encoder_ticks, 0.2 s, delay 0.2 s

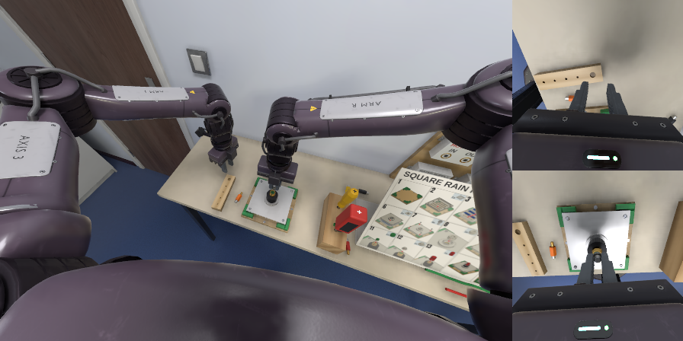R joints 106 11 -112 100 -69 12 6, 434 -1 134, 1 0 -100, -15 -99 0, 12. L joints 100 36 -115 92 -71 7 34, 513 189 100, 0 0 -100, 93 -37 0, 30. Torso joints 788. Base. Camera 129 13 639, 58 9 -81, 16 -99 0
3253,2177,775,3182,1263,2180,2115,12,3187,2457,741,3093,1243,2133,2434,30,788,0,0,2048

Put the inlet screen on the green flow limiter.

3241,2162,758,3175,1281,2175,2122,9,3187,2457,741,3093,1244,2132,2434,30,789,0,0,2048
